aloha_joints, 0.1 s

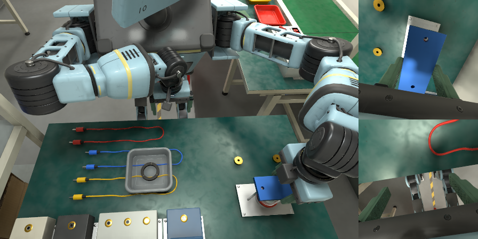R joints 144 6 -93 122 105 -79 115, 305 33 47, 0 1 -100, 0 -100 -1, 110. L joints 144 36 -96 70 103 -100 -57, 626 271 140, 0 -1 -100, 100 -4 0, 55. Torso joints 265. Base. Camera 739 -3 644, -55 8 -83, 11 99 2
[2.517, 0.623, -1.671, 1.229, 1.793, -1.737, -1.000, 0.50, 2.519, 0.102, -1.629, 2.135, 1.835, -1.373, 2.000, 1.00, 0.265, 0.000, 0.000, 0.000]

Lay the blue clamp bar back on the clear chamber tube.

[2.508, 0.628, -1.670, 1.238, 1.788, -1.729, -0.997, 0.45, 2.519, 0.102, -1.628, 2.135, 1.835, -1.373, 2.000, 1.00, 0.265, 0.000, 0.000, 0.000]
